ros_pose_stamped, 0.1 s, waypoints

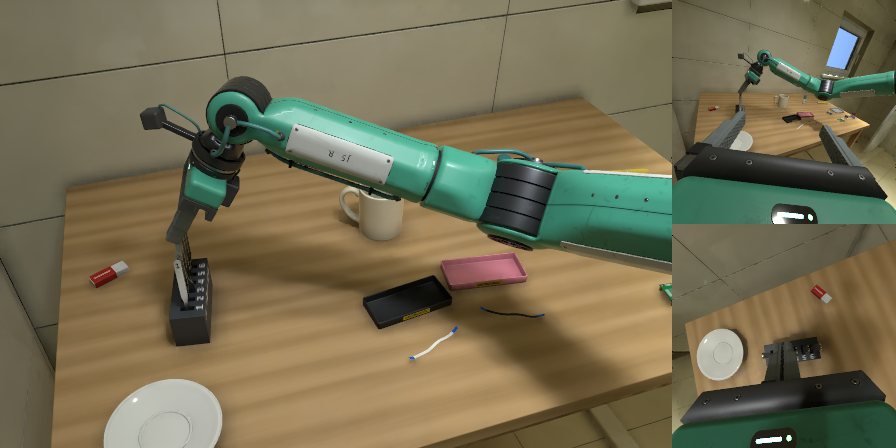R 797 -413 168, 47 25 -85, 39 -92 -5, 2. L 567 24 297, 4 -100 -7, -100 -4 2, 110. Camera 389 160 714, 23 -74 -63, -96 -28 -2
right_pose: {position: {x: 0.7969, y: -0.4133, z: 0.1681}, orientation: {x: -0.943, y: -0.187, z: -0.263, w: 0.078}}
right_gripper: {position: 0.0018}
left_pose: {position: {x: 0.5670, y: 0.0237, z: 0.2967}, orientation: {x: 0.531, y: -0.504, z: 0.486, w: 0.477}}
left_gripper: {position: 0.1100}

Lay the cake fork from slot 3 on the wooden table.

right_pose: {position: {x: 0.7973, y: -0.4123, z: 0.1895}, orientation: {x: -0.942, y: -0.192, z: -0.264, w: 0.077}}
right_gripper: {position: 0.0036}
left_pose: {position: {x: 0.5673, y: 0.0237, z: 0.2967}, orientation: {x: 0.530, y: -0.504, z: 0.487, w: 0.477}}
